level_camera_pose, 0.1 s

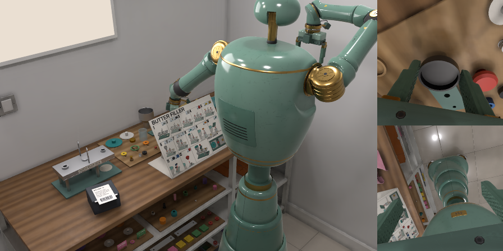R 525 574 1637, 0 100 0, 67 0 -74, 110. L -133 1059 1969, -21 98 -2, 9 0 -100, 55. Base. Camera 1113, -1 48 87, 100 3 0
R631644659500600500567500426110 L467765742479598498509500400055 B500500500

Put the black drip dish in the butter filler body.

L462757733481598492540500408048
